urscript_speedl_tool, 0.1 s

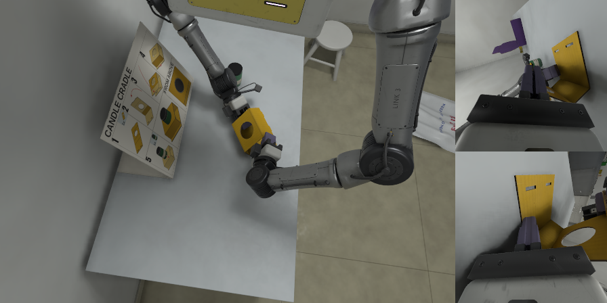R 85 941 535, 47 56 -68, 32 -83 -46, 0. L 151 851 434, 21 27 94, -41 89 -17, 2. Base. Camera 955, 2 91 41, 100 -2 0

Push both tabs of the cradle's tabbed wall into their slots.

speedl(in_tool([0.000, 0.000, 0.000, 0.00, 0.00, 0.00]), a=5) # right
rq_move(255) # right
speedl(in_tool([0.046, 0.016, 0.041, -0.42, 0.16, 0.49]), a=5) # left
rq_move(254) # left
set_base([0.000, 0.000, 0.00])
